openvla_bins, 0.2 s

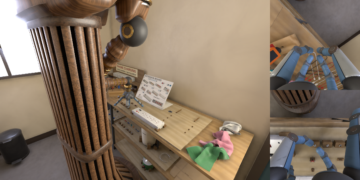R -67 174 1295, 0 93 37, 9 -37 92, 19, tips 0 -20 163, 143 0 160, 0 19 163, -146 0 158. L -439 -52 1590, 0 93 37, -76 24 -61, 24, tips 0 22 179, 21 0 179, 0 -21 179, -22 0 179. Camera 677, 0 -93 -37

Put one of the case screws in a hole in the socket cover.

128 128 127 128 128 128 15 128 132 128 127 128 129 128 124 128 128 128 128 128 128 128 128 128 128 31 128 128 128 128 128 128 128 128 128 128 128 128
